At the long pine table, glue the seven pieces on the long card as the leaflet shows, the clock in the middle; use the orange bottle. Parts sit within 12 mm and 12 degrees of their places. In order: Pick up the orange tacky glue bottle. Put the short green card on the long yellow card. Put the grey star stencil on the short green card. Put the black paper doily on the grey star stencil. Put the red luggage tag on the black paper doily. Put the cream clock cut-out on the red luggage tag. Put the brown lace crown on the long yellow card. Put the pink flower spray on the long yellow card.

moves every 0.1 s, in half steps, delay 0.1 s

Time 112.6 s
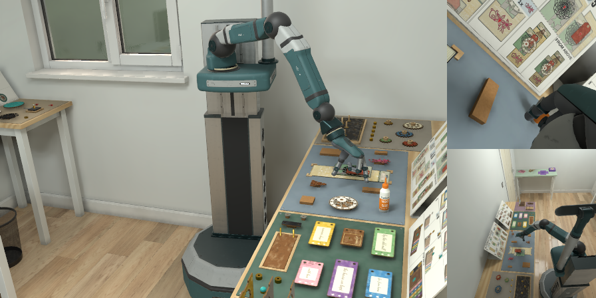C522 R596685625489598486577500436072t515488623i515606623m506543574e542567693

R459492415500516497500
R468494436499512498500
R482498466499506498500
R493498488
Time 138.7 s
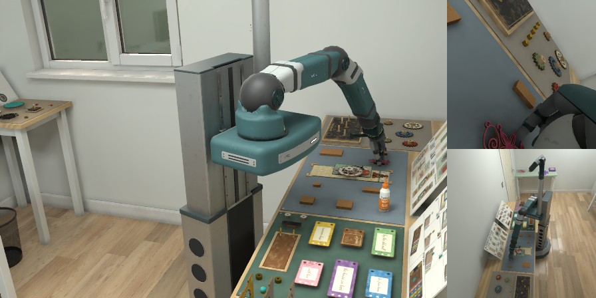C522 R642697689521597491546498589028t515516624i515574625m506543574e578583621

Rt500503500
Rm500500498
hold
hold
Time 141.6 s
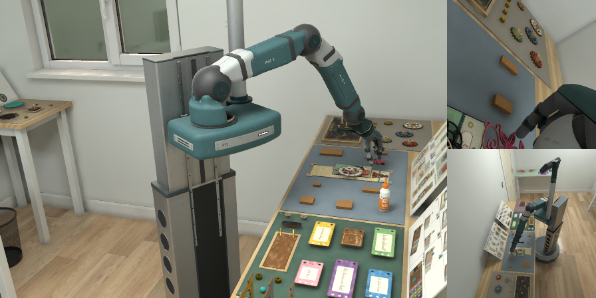C522 R631688669516597485574498567028t515516625i516574625m506543571e555567632

B427505431
B425505430
B424505430
R500500500 B424505428
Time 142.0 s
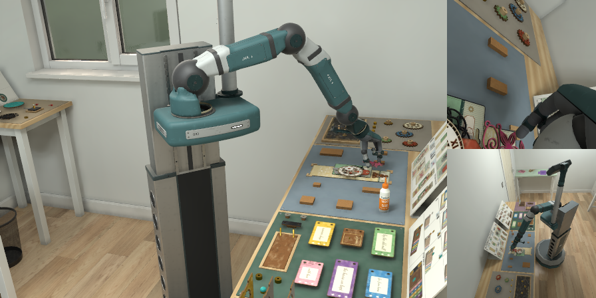C522 R627688664513597482586498551028t515516625i516574625m506543571e545567644

B425505429
R500500497 B426505429
B428505431
B430505434
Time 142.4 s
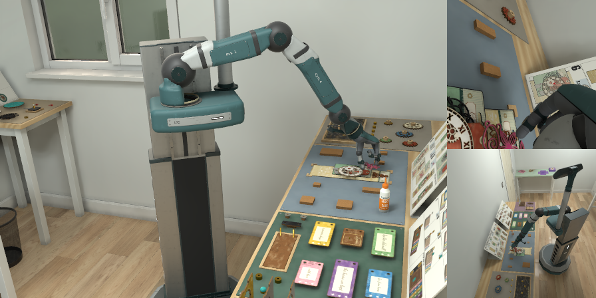C522 R622688659509597479595498532028t515516625i516574625m506543571e537567656

B433505437
B436504441
B441504446
B445503449
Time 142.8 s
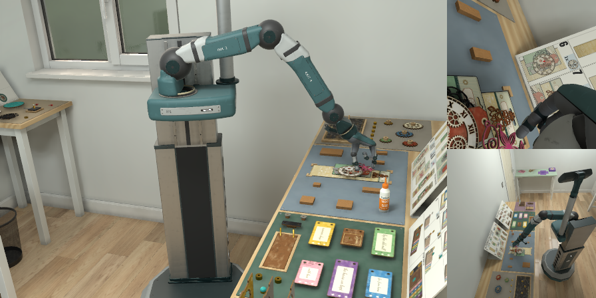C522 R617688656505597478599498514028t515516625i516574625m506543571e533567669

R502500499 B450503453
B456502459
R500500500 B462502464
B468502471
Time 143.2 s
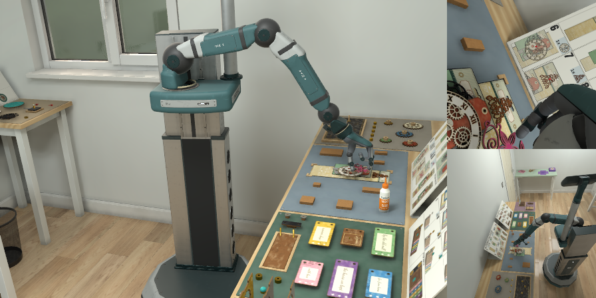C522 R613688654502597478600498500028t515516625i516574625m506543571e532567678

B474501477
R500500500 B480501485
R500500503 B487501490
hold
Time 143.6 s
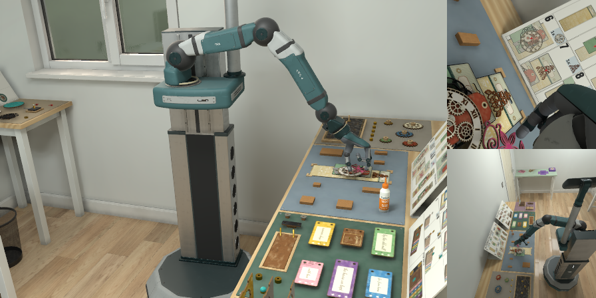C522 R612688654500597478600498493028t515516625i516574625m506543571e532567682

hold
hold
hold
hold
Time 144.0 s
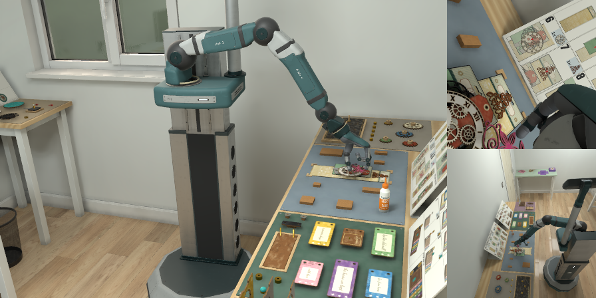C522 R612689655500597478600498493028t515516625i516574625m506543571e532567683

hold
hold
hold
hold
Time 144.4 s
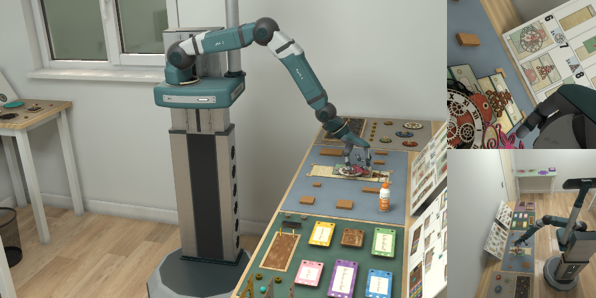C522 R611688654500597478600498493028t515516625i516574625m506543571e532567682

R482500512506506498500 B500500500
R463500528513514497500
R449500539519520495500
R440500544521524494500
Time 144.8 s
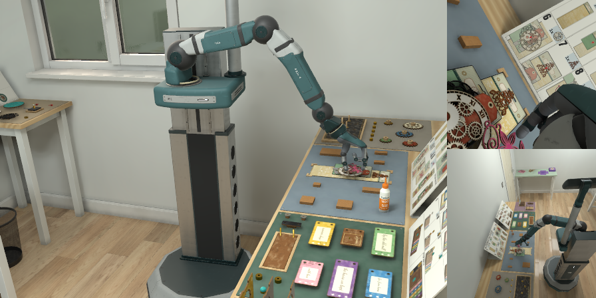C522 R606689658501599483599497486028t515516625i516574625m506543571e531562683

R437502546522526492500
R437502546522524495500
R440502544520522496500
R446502539519520495500
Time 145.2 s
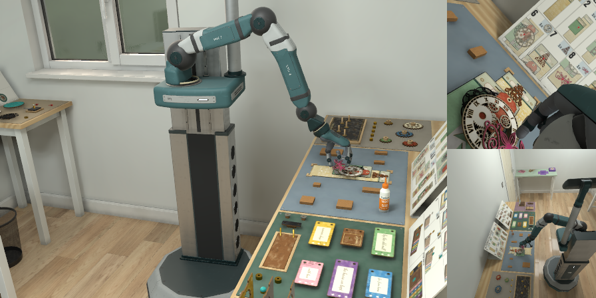C522 R594689668504600498595496468028t515516625i516574625m506543571e529556686

R454510535517518496500
R462516529514514499500
R472526520510510500500
R485532513506506498500
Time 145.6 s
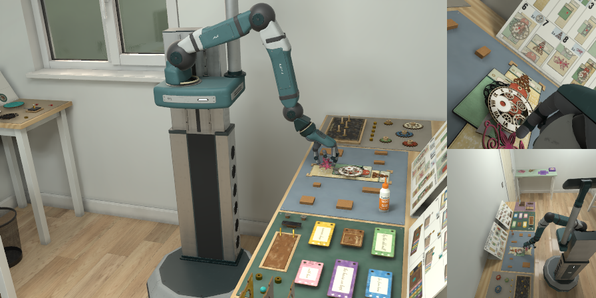C522 R584691675507599509590498457028t515516625i516574625m506543571e530556687

R492530506
R497522503
R500510500
R500504500
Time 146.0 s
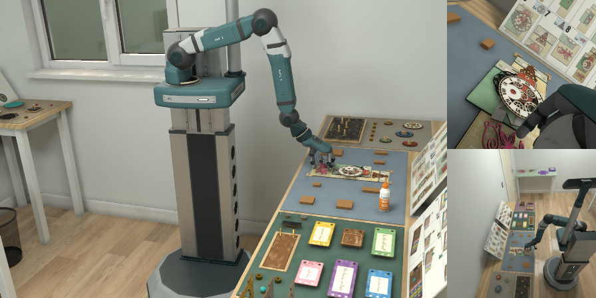C522 R583697676508599511589498455028t515516625i516574625m506543571e531560687

hold
hold
Rt501502500i500498500
Rt500501500i500499500
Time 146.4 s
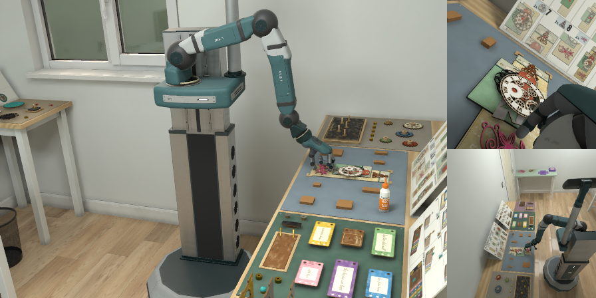C522 R583697676508599510589498455028t515516625i516574625m506543571e531560687

Rt500499500i500501500
Rt500497500i500503500
Rt500495500i500505500
hold
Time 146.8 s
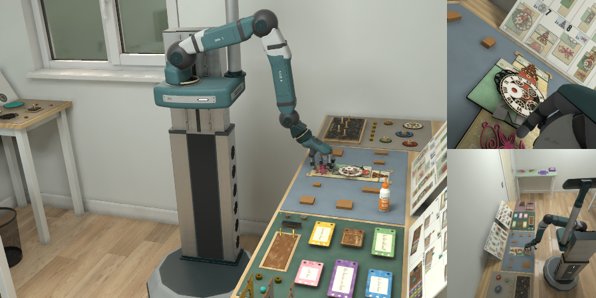C522 R583697676508599510589498455030t515514625i515576625m506543571e531560687

Rt500498500i500504500m500500502
hold
Rt500501500i500502500m500500503
R500498500
R500496500
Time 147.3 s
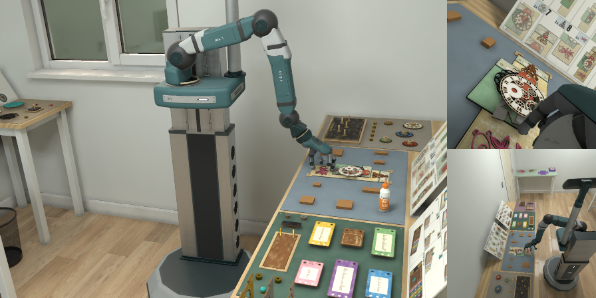C522 R583697676508599510589498455035t515512625i515581625m506543573e531560687

R500484500
R497466500
R491444502
R485428504
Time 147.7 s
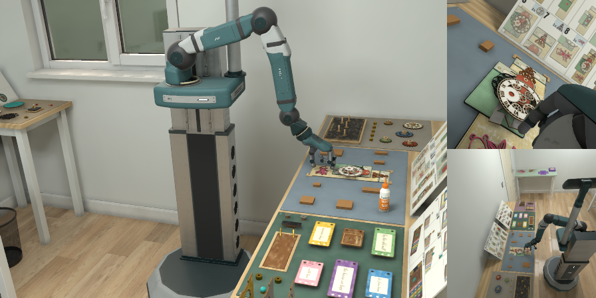C522 R583692676508599510589498455035t515512625i515581625m506543574e529554687

R479416506
R474410509
R471408508
R471412508501500502500
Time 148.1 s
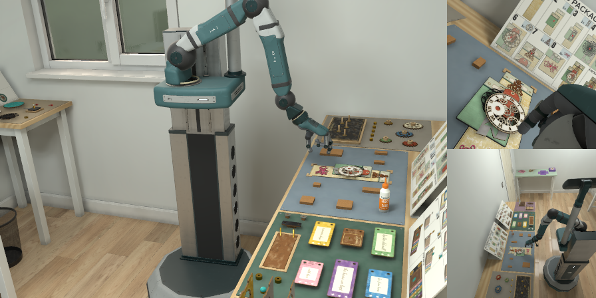C522 R578674678508599510589497455035t515512625i515581625m506543574e520537690

R475426507
R481442505
R490468503
hold
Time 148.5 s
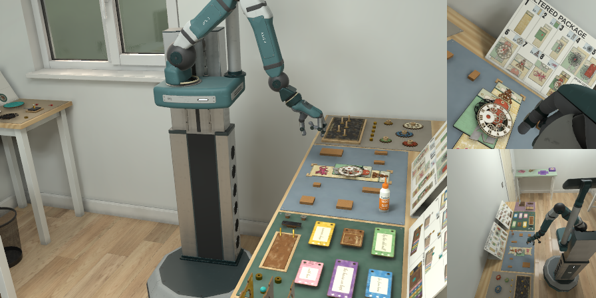C522 R574660679508599510589497455035t515512625i515581625m506543574e511527693

hold
R502500499500500500500
R500500500
hold
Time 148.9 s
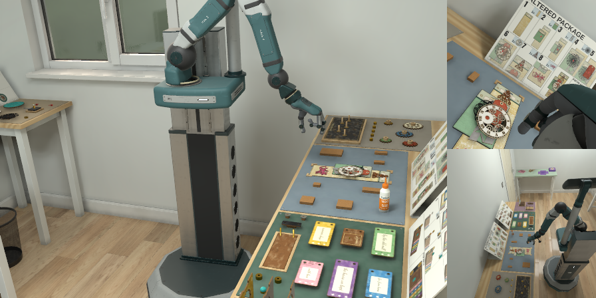C522 R573659679508599510589498455035t515512625i515581625m506543574e511527693

hold
hold
hold
hold
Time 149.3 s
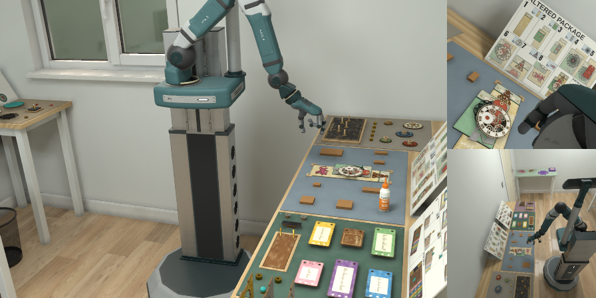C522 R573660679508599511589498455035t515512625i515581625m506543574e511527693

hold
hold
hold
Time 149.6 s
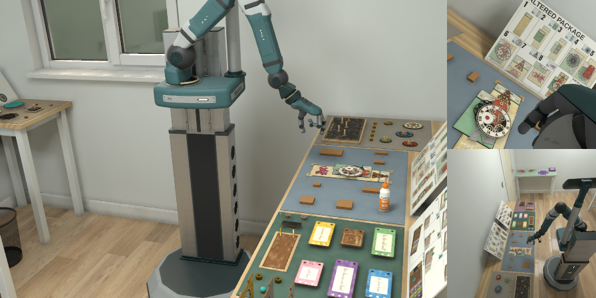C522 R573660679508599511589498455035t515512625i515581625m506543574e511527693

hold
hold
hold
hold
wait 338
done
